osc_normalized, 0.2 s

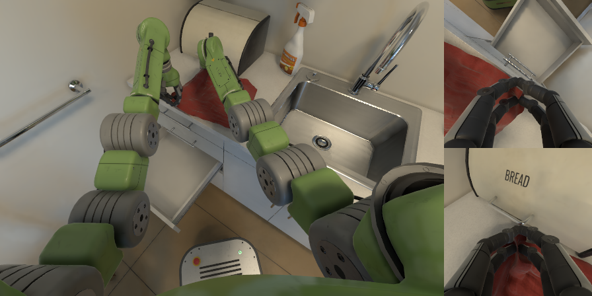R 889 -98 973, 76 -7 -65, -13 -99 -4, 0, tips 19 -2 147, 18 6 148, -18 6 147, -18 -10 146. L 689 84 959, 6 0 -100, 13 99 1, 0, tips 18 3 147, 18 -5 148, -18 -6 147, -18 8 147. Camera 105 -13 1467, 53 -10 -84, -17 -98 0

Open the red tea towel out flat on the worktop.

[-0.023, 0.029, -0.062, -0.035, 0.031, 0.003, 1.00, 0.000, 0.000, 0.000, 0.000, 0.000, 0.000, 0.000, 0.000, 0.000, 0.000, 0.000, 0.000, -0.008, 0.038, -0.052, 0.016, 0.060, -0.096, 0.99, 0.000, 0.000, 0.000, 0.000, 0.000, 0.000, 0.000, 0.000, 0.000, 0.000, 0.000, 0.000]
